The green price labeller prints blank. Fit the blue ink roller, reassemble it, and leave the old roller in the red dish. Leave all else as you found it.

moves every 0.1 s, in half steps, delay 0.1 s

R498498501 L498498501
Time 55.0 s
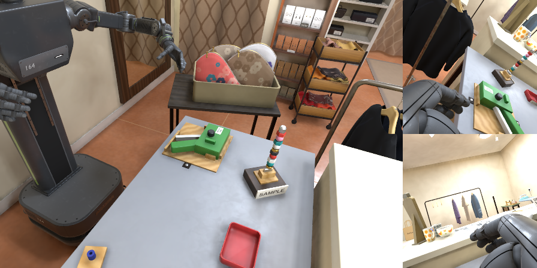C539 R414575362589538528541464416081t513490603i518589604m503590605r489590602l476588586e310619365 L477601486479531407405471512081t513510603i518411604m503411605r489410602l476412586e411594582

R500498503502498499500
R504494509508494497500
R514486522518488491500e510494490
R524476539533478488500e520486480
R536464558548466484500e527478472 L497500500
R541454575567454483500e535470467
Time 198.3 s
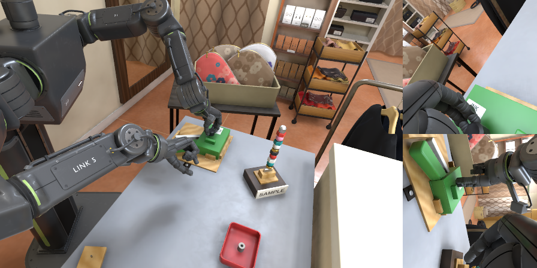C539 R503616360565575486536486592013t512521605i513558606m506536562r492534555l482533550e424571286 L519631417500600501429500429018t513476604i520444605m505446605r492464547l482465543e470553459

L497502502498592501500t502483495m500505498
L497502502498612501500e498524611
L496502501498626501500e495548631
L497500502499630498500
L498500501499632498500
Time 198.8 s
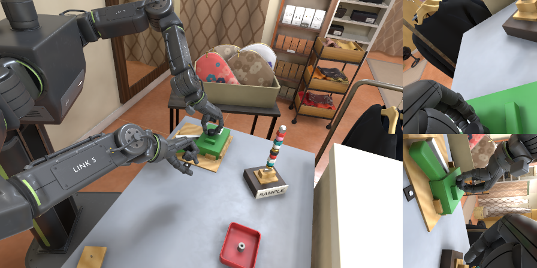C539 R503616360565575486536486592013t512521605i513558606m506536562r492534555l482533550e424571286 L519631417499600500400499492018t514475604i519444605m505446605r492464547l482465543e469553476

L496502501499630498500
L496500501497622500500
L498500501496612498500
L503500500496606498500e500550523
L504500499496608498500t501484495m500506498
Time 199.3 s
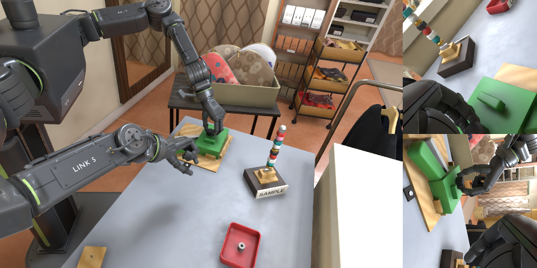C539 R503616360565575486536486592013t512521605i513558606m506536562r492534555l482533550e424571286 L518631417499600502431498572018t513475604i519444605m505446605r492464547l482465543e466558492

L503500500496614498500
L503500500497622500500e517596465
L500500500496624501500
L497500500496618501500
L494500499496600501500
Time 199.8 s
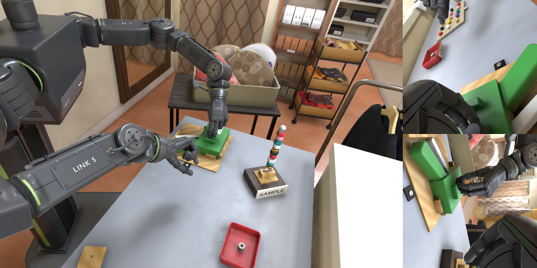C539 R503616360565575486536486592013t512521605i513558606m506536562r492534555l482533550e424571286 L520631417501600502507498600018t514475605i519444605m505446605r492464547l482465543e468574489

L494500499497568502500e513514428
hold
hold
hold
hold
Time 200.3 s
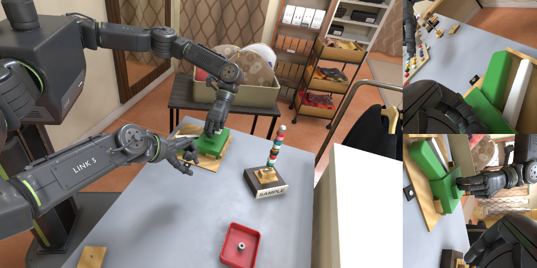C539 R503616360565575486536486592013t512521605i513558606m506536562r492534555l482533550e424571286 L519631417500600500543500590018t513475604i519444605m505446605r492464547l482465543e471578477

L497500502500498500500t500484495m500505499
L497500502500492500500t500492498i500505499m500502499
L497500502500480500500t501500500i500499500m500500499
L498500501500452500500t500501500m500499500
L498500501500422500500t501502500i499498500m500498500
L497498502500396500500t501502500i500498500m500498500e476462585
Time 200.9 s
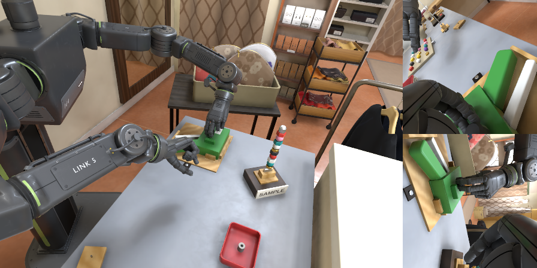C539 R503616359565575486536486592013t512521605i513558606m506536562r492534555l482533550e424571286 L519631417500600501533499594020t513477605i520443605m505445605r492464547l482465543e470578481

L497496502497382500500t501503500i500497500m500497500
L494496502497382500500t500503500i500496500m500496500e480410547
L494496499496390498500m500497500e490384503
L494496499496398501500t500502500i500499500m500498500r500500503l501502502
L493496500497404502500i500501500r500501503l500501502e497412465
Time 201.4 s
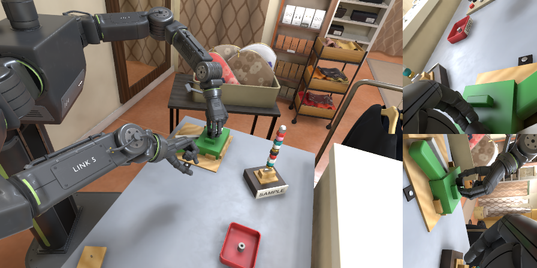C539 R503616360565575486536486592013t512521605i513558606m506536562r492534555l482533550e424571285 L519631417500600502456498590029t513481605i519438605m505441605r492464547l482465543e466564493

L494498502497406502500t500501500r500502506l500501505e501474482
L497498502497400500500i501501500m500499500r500500503l500501504
L501496502499386498500r500500503l500500502
L503496500500376497500l500500501
L502494499500368497500r500501503l500500501e522508419
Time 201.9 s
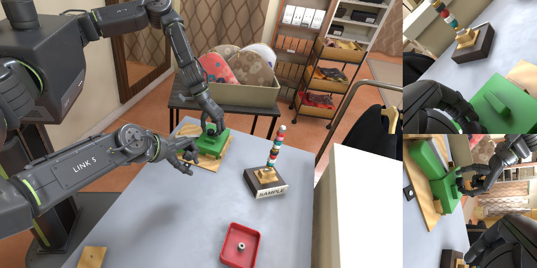C539 R503616360565575486536486592013t512521605i513558606m506536562r492534555l482533550e424571286 L519631417498600501408498540030t513482605i520439605m505439605r492465553l482467548e467555488

L500496500502366496500r500500502l501501502e521500397
L497498500502364499500r500500502e515490379
L497498500502370499500e505480369
L496498501502382499500e498484377
L497496502502408499500e494488398
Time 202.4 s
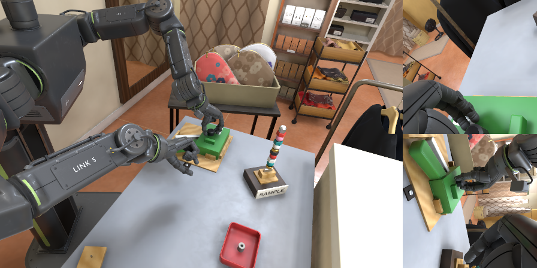C539 R503616359565575486536486592013t512521605i513558606m506536562r492534555l482533550e424571286 L519631417499600499410499457030t513482605i520439605m505439605r492466555l482467550e470554468

L497496502503444500500
R498498504
hold
L497498500500498500500
hold
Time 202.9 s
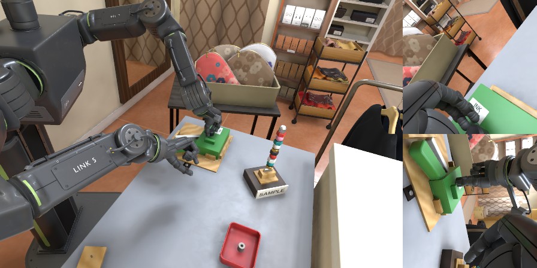C539 R503616360565575486536486592013t512521605i513558606m506536562r492534555l482533550e424571286 L519631417500600500442500419030t513482605i520439605m505439605r492466556l483468550e469552455

Lt499497500i500502500m500502500
Lt499494500i500505500m500504500
Lm500504500
L498500504500502500500t500495500i500505500m500504500
L498500504500504500500t500500499i500505500m500504500
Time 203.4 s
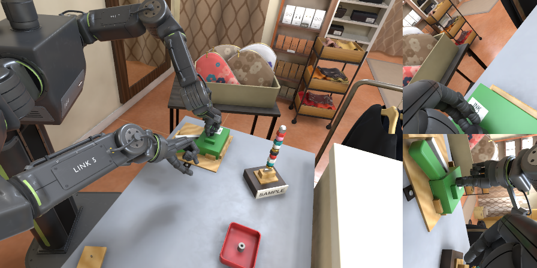C539 R503616360565575486536486592013t512521605i513558606m506536562r492534555l482533550e424571286 L519631417500600500442500419023t512478605i520443605m505442605r492466556l483468550e469552455

L498498504500512500500i500505500m500504500
L497498502500520500500t500495499i499501500m500501500e503504520
L496498501500540500500t501486497i499503499m500502499r500500498l500499499
L496500501500562500500t501479494i499506497m500505497l500500498
L498500501497590500500t501479493i499509496m500508496r500500497e500492577
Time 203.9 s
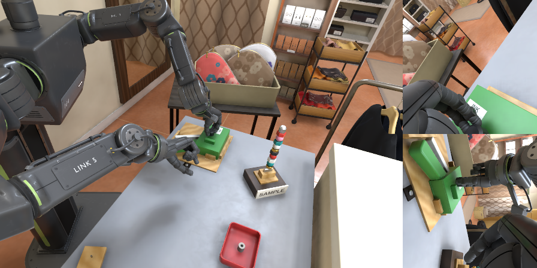C539 R503616360564575486536486592013t512521605i513558606m506536562r492534555l482533550e424571286 L519631417500600501433500426019t513477604i520446606m505445605r492466555l482467550e469552458

L497500502497612500500t501481494i498510497l500500498e500512610
L497498502497628500500m500509497r499500498l501500498e498538631
L497498502499634498500r499500498
L497498502499636498500t500482494r500500498l500500498
L496498501499636498500
